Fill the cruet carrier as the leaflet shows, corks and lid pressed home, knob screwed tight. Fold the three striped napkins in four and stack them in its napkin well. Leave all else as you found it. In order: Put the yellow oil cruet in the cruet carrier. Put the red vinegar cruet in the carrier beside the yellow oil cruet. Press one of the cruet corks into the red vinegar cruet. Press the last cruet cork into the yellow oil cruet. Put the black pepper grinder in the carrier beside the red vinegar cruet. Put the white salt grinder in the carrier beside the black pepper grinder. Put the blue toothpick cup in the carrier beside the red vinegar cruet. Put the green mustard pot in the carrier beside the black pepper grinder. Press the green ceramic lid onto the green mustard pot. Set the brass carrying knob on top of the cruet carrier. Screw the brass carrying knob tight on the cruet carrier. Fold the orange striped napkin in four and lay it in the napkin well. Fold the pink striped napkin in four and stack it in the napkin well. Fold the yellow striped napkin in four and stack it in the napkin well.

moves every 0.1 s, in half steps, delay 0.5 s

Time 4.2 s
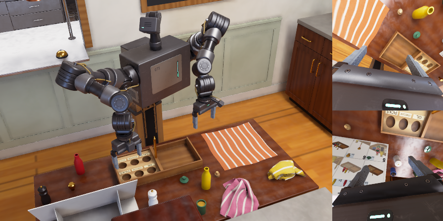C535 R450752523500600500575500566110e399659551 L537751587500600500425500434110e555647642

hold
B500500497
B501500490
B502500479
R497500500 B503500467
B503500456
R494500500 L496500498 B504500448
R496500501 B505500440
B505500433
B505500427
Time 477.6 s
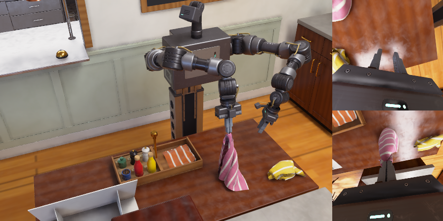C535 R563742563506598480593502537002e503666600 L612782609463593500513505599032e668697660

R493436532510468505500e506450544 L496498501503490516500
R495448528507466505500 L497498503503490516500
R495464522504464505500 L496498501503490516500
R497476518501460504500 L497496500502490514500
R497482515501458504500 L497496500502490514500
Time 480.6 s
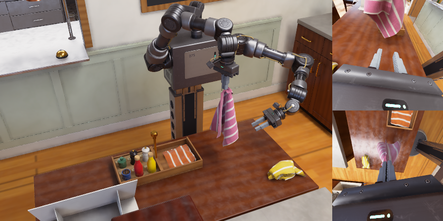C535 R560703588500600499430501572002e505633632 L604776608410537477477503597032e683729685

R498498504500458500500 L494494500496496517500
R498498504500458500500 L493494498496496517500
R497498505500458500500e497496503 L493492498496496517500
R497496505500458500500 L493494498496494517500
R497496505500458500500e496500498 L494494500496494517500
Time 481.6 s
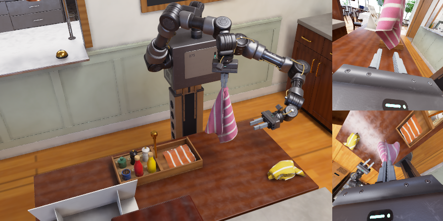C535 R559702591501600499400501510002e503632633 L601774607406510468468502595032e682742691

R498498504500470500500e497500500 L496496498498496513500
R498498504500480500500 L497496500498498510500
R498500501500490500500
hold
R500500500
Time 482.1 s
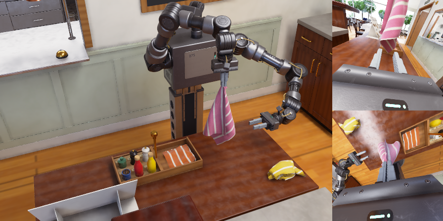C535 R559701591501600500403501475002e502632633 L600772606407495465465501594032e680748694

hold
hold
hold
hold
hold
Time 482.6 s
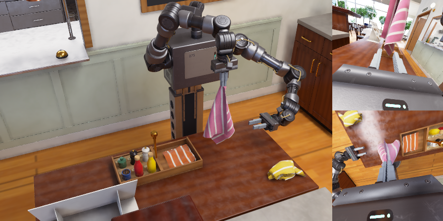C535 R559701592501600500406501467002e502632633 L600772606407491464464500593032e679751694

hold
hold
hold
hold
hold
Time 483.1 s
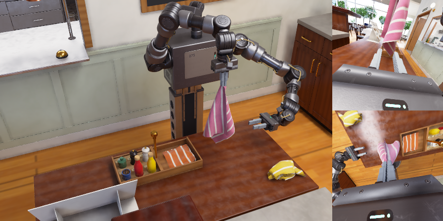C535 R559701592501600500406501467002e502632633 L600772606407491464464500593032e679751694

hold
hold
hold
hold
hold
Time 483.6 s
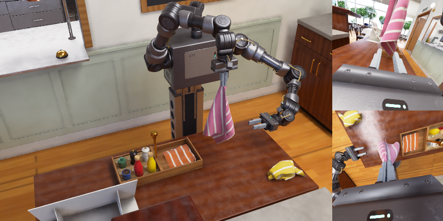C535 R559701592501600500406501467002e502632633 L600772606407491464464500593032e679751694

hold
hold
hold
hold
hold
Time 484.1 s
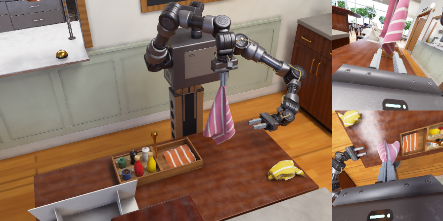C535 R559701592501600500406501467002e502632633 L600772606407491464464500593032e679751694

hold
hold
hold
hold
hold
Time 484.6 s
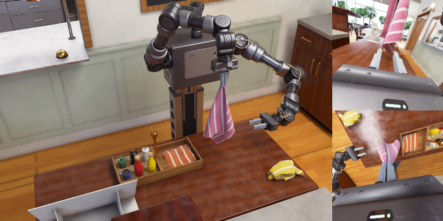C535 R559701592501600500406501467002e502632633 L600772606407491464464500593032e679751694

hold
hold
hold
hold
hold
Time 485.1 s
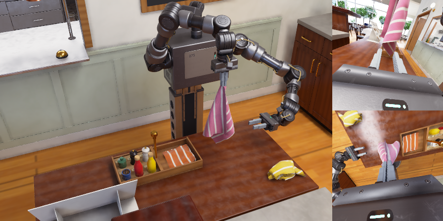C535 R559701592501600500406501467002e502632633 L600772606407491464464500593032e679751694

hold
hold
hold
hold
hold
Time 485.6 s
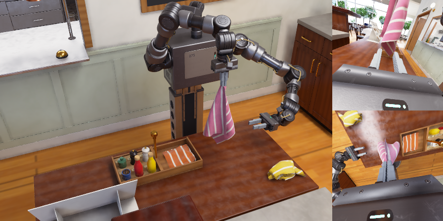C535 R559701592501600500406501467002e502632633 L600772606407491464464500593032e679751694

hold
hold
hold
hold
hold
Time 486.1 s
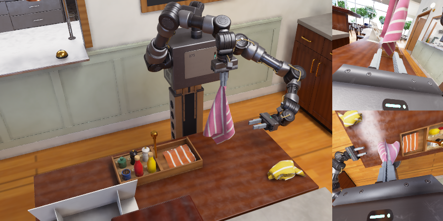C535 R559701592501600500406501467002e502632633 L600772606407491464464500593032e679751694

hold
R500500500500496500500
R500500500500490500500 L494500500
R500500500500482500500 L490498498
R498498501500476500500 L487496498
R498498501500472500500e500502497 L486496496498500501500
R498500501500472500500 L486496496
R500500500500470500500 L485498497500500503500
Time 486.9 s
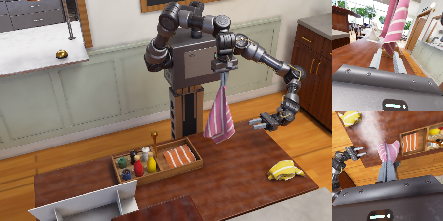C535 R559701592501600500406501465002e502632633 L600772606407491464464500593032e679751694

R499500498500470500500 L486496496
R500500500500470500500e502502499 L485496497
R500500500500470500500 L485494495498502501500
R500500500500470500500 L483496496
R500500500500470500500 L485496495
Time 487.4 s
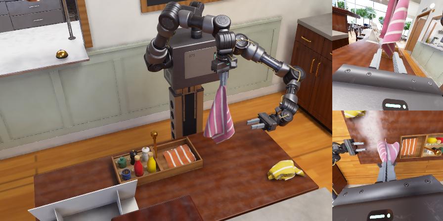C535 R559701592501600500415501447002e502632633 L597771606407490464464500593032e678752693

R500500500500470500500 L486496496500500503500
R498498501500470500500e502502496 L485496497
R498498501500470500500 L485496497
R500500500500470500500 L483496496498500501500
R499502498500470500500 L485496495
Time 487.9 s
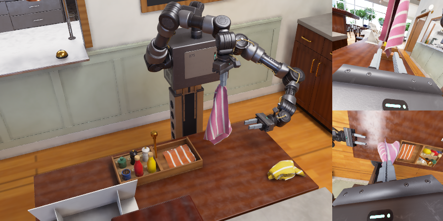C535 R559701592501600500431500427002e502631634 L593770605407489465465500594032e676753691

R500500500500470500500e503502497 L483496496498502501500
R498498501500470500500 L486496496
R500500500500468500500 L485496497500500503500e495498488
R500500500500470500500 L486496496500500503500e495500491
R500500500500470500500e504500502 L485496497
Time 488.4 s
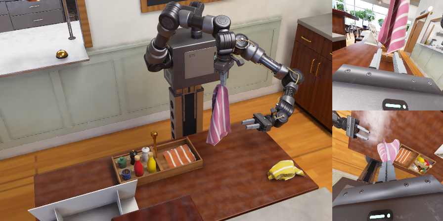C535 R559701592501600500451500413002e502631634 L590769604407487465465500594032e675755689

R498498501500470500500 L483496496
R498500501500470500500e503504495 L483496496498500501500
R498500501498470501500 L486496496
R500500500500470500500 L486496496500502503500
R500500500500470500500e503500500 L486496496
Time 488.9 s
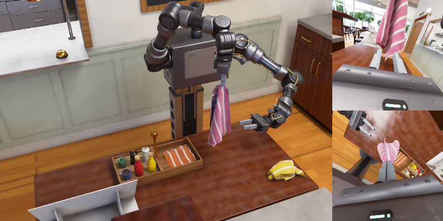C535 R559701592500600500475500403002e502631634 L586768603407485466466500594032e673755687

R500500500500470500500 L483496496
R500500500500470500500 L485496497498500501500
R500498500500472500500 L486496496
R498498501500478500500 L490498498
R498500501500486500500 L493498498
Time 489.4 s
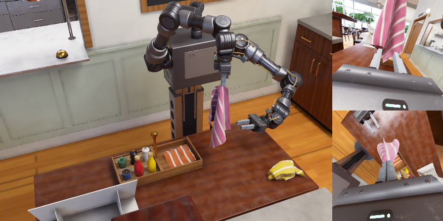C535 R559701592500600500500500400002e503632634 L583768602407484467466500594032e671756685

hold
hold
hold
hold
hold
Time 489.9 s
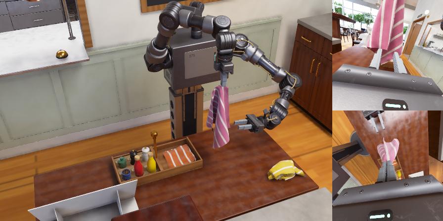C535 R559701592500600500522500402002e503631635 L580767601407483467467500594032e670757683

hold
hold
hold
hold
hold
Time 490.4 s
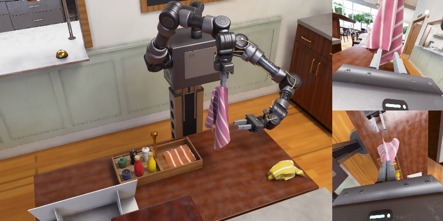C535 R559701592500600500523500403002e503631635 L579767601407483467467500594032e670757683

hold
hold
hold
hold
hold
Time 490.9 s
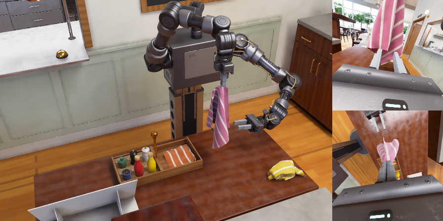C535 R559701592500600500523500403002e503631635 L579767601407483467467500594032e670757683

L494500500
L489498496
L481498493
L477496491
L471496488
L468496487
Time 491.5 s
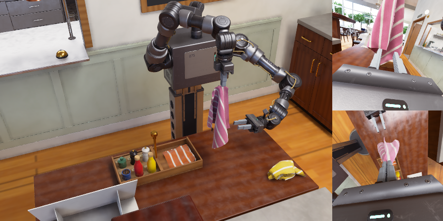C535 R559701592500600500523500403002e503631635 L579767601407483467467500594032e670757683

L468496487
L470498489
L470496489
L472498489
L477498491
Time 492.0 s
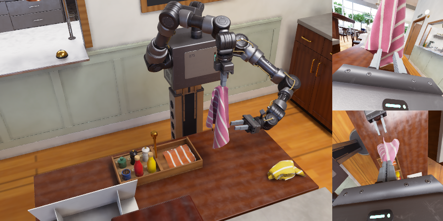C535 R559701592500600500523500403002e503631635 L573766599407483467467500594032e667758680

L485500495
hold
hold
hold
hold
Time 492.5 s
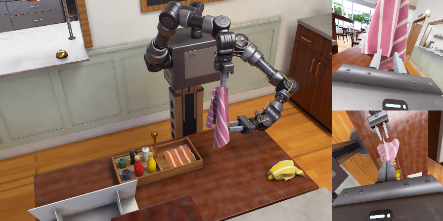C535 R559701592500600500523500403002e503631635 L567765596407483467467500594032e663760675

hold
hold
hold
hold
L500498500500500500497
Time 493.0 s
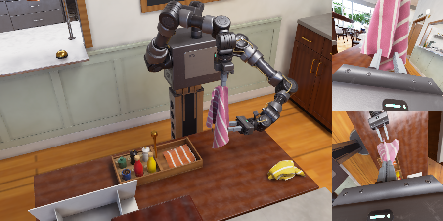C535 R559701592500600500523500403002e503631635 L566765596407483467467500594032e663760675

hold
L499500498500500500497
hold
L498500501500500500497
hold
L500500500500500500497
L500500500
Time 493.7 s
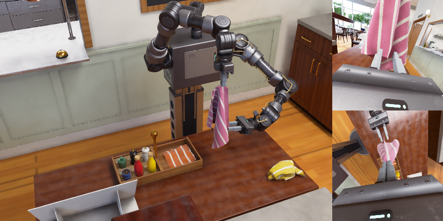C535 R559701592500600500523500403002e503631635 L566765596407483467467500594026e663760675

L500500500500500500497
hold
L500500500500500500497
hold
L500500500500500500497
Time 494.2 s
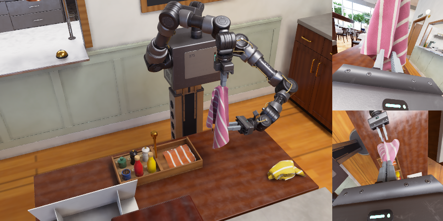C535 R559701592500600500523500403002e503631635 L566765596407483467467500594020e663760675

hold
L500500500500500500497
hold
L498500501500500500497
hold
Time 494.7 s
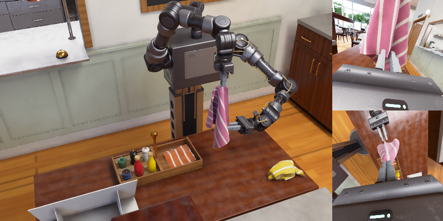C535 R559701592500600500523500403002e503631635 L566765596407483467467500594011e663760675

hold
L500498500
hold
L500498500500500500506
L500500500
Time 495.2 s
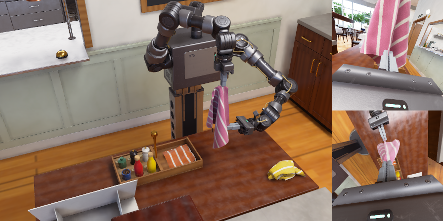C535 R559701592500600500523500403002e503631635 L566765596407483467467500594002e663760675

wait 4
R500498500500498500500 L505498503502500499500
R500498503 L514496507502500496500
R500500503500498497500 L529490509504500489500e532464510
R500500506502500496500 L540484516505500485500
R498500507500500494500e477502483 L547480518507500481500
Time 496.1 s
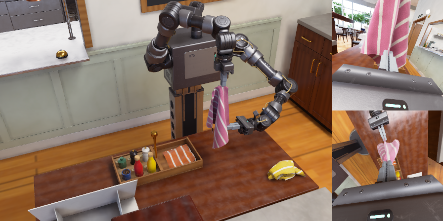C535 R559701592500600500523500403002e503631635 L566765596407483467467500594002e663760675

R496500508500498494500e477500483 L545482519507502481500
R496500508500498494500e474500485 L544480521507502481500
R495502510503498495500e478500490 L542480522507500481500
R495502510503500495500 L542478525507500481500
R496502511503500495500 L540476526507500481500
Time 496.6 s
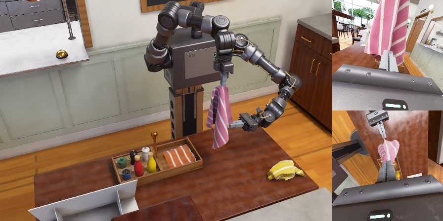C535 R559701593502600501524500403002e500631633 L573763598406493466466500594002e670752678

R496500511502498493500 L536476527506500479500
R496502511501498492500 L535476528506500479500
R495502512502498490500 L532476531507502478500
R493504514502498490500 L532474531509502477500
R493506516504498492500 L533472530509500477500
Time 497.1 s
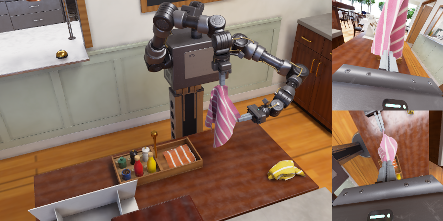C535 R558701595507600502525500403002e494631630 L583758604406510467466499594002e679740684

R493508516504498492500 L534472531509500477500
R494508518504498489500 L533472530509500477500
R493508516504498489500 L532472531509502477500
R493510516502496490500 L529472528509500477500
R493510516504496492500 L528474526509500477500
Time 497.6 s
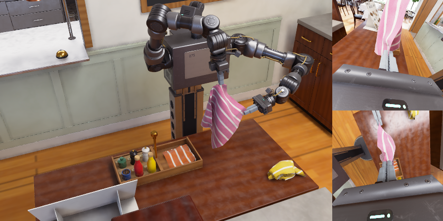C535 R557702598514599504526500404002e486632627 L591752611410529468466500594002e685727690

R494512518504498489500 L526474528509500477500e503446510
R493514519504498489500 L526474528509502477500e502444506
R491518518504498489500 L522474529508502475500
R491520518504498489500 L519474529509500474500
R491522518505498488500 L519476529511500475500
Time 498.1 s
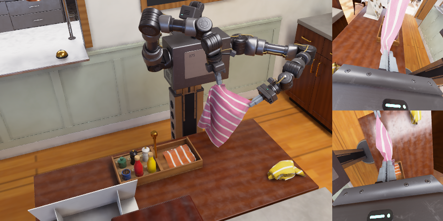C535 R555705602522597506529500404002e477634622 L599746617417548470466500594002e688714694

R493524519505498488500 L519476529511500475500
R493526519505498488500 L516478528509500477500
R493528519502498487500 L513478528508500475500
R493528519504498489500 L512482527511502475500
R493526519507498489500 L509482523512502477500
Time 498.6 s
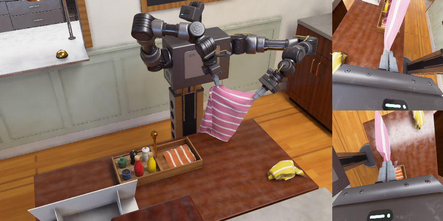C535 R554709606531595510530500405002e468639617 L605739624429565474466500594002e688702696

R491526518508498491500 L507486523513502478500
R491528518509498489500 L507486523513500481500
R493530519511498491500 L507486523513502481500
R493532519511500491500 L507486523514502480500
R494532518509500492500 L504488523514502480500e474444482
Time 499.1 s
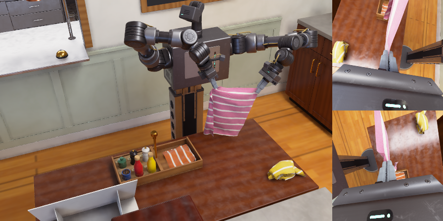C535 R552715611539591514531501405002e460645612 L608735631443580480467499594002e686691693

R493532516509500492500 L503490521516500481500e472438489
R493534519511498491500 L501490523516502481500e471436491
R491532518511498491500 L500492521514502483500e470440489
R493526514508498494500 L500494516511502485500e475452492
R496518508505500496500 L501498510507500489500e482466497
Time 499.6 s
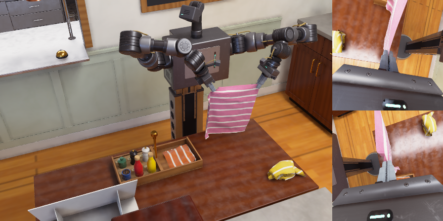C535 R551723615546586521532505405002e454653607 L610732636457590490467495594002e681681689

L501498504503500495500e489482499
hold
L501500502
hold
hold
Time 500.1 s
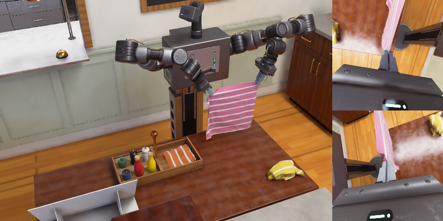C535 R549729619551582527534510406002e450660603 L610730640469595499467490594002e675669687

hold
hold
hold
hold
hold
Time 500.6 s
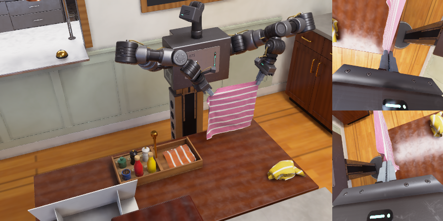C535 R549730619551582527533510406002e450661603 L610730640469595500467490594002e675668687

hold
hold
hold
hold
hold
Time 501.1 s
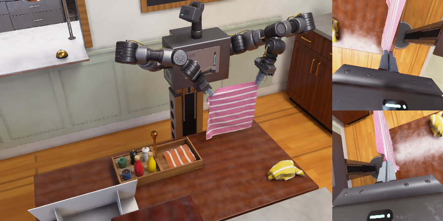C535 R549730619551582527533510406002e450661603 L610730640469595500467490594002e675668687

hold
hold
hold
hold
hold
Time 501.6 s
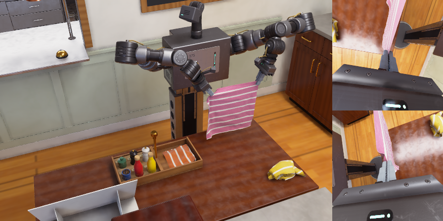C535 R549730619551582527533510406002e450661603 L610730640469595500467490594002e675668687

R497502505501500502500 L498502507
R495506512 L496504514
R491510523e497496503 L494508524503500500500
R487512532503500500500e494498502 L492512531
R486514536 L490516537504500502500
R486516539504500502500 L487516540
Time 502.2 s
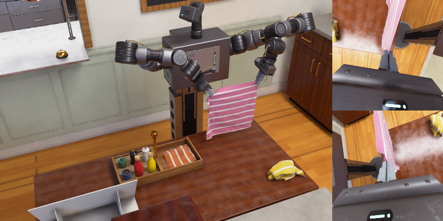C535 R549730619551582527533510406002e450661603 L610730641469595500467490594002e675668687

R486518536 L487518537504500502500
R487520532504500502500 L492520531504500502500
R493522519504500502500 L496522520504500502500
R497524505504500502500 L500524506504500502500
R502524490504500502500 L504524492506500500500
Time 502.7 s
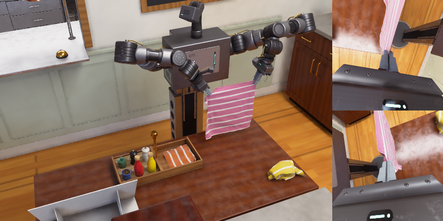C535 R547733627551581529533512406002e449661603 L608733648469595501467488594002e677670689

R506524479 L507524481
R508524472503500503500 L511524472503500500500
R510526468 L513526468
R511528467e515516487 L513528468
R511532467e512518487 L513532468500500500500
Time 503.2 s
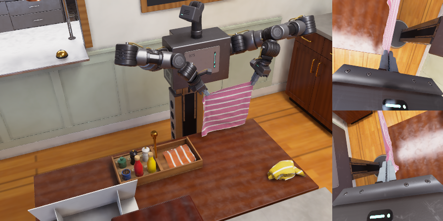C535 R545738630550581531533516407002e450664600 L607738652467594505467484593002e678673689

R511534467e511520485 L513534466
R510536465e514522486 L511536464
R510538463e513524484 L513538463
R510540463499500498500e514524486 L513540463499500498500
R512540461 L514542461496500498500
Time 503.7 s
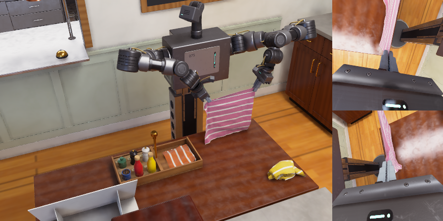C535 R548745623549581532533517407002e453669597 L609745645467594506467483593002e678677684

R512542461496500498500 L513542463
R514542461 L514542461496500498500
R513542463496500498500 L514542461e492516478
R513542460497500500500 L513542460496500498500
R512542458497500500500 L513544460
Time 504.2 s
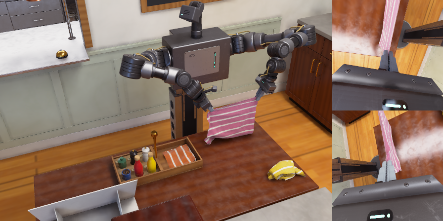C535 R550754614549581532533517407002e456675593 L612754635467594505467483593002e677682678

R513542460497500500500 L513544460496500498500
R512542461496500498500 L514542461
R512544461494500500500 L514542461496498498500
R512542461 L514544461
R512542461497500500500 L513542460496500498500
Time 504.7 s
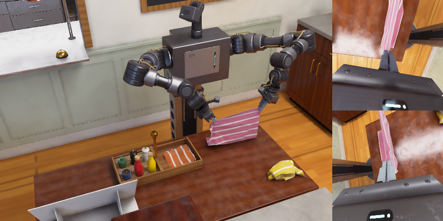C535 R554764605550581530533514407002e461682590 L615765626468595503467486593002e675688672

R513542460497500500500 L513542460
R512542458496500498500 L513542460496500498500
R513542460 L514544461
R512542461496502498500 L514544461496500498500
R512542461e525524495 L513542460496500498500
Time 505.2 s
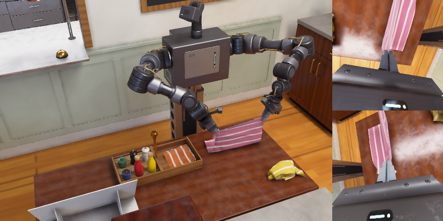C535 R557775595550582528534512407002e465689587 L618775616469595501467488594002e672694667

R512542461496500498500 L513542460
R513542460 L514542461497500497500
R513544460496500498500 L514544461496500498500
R513544460 L513544460e482520476
R512542461496502501500 L513542460496498498500
